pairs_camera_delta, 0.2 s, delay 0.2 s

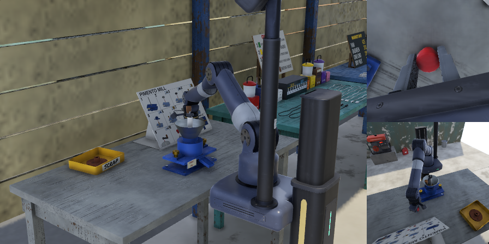R 39 100 2356, 1 96 29, -21 -28 94, 32. Base. Camera 817, -1 -96 -29

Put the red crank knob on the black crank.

position x=-1 y=-71 z=-27 rotation rx=+0.0 ry=-8.8 rz=-2.7 grip=-30 | base forward=+0 left=+0 turn_left=+0.0
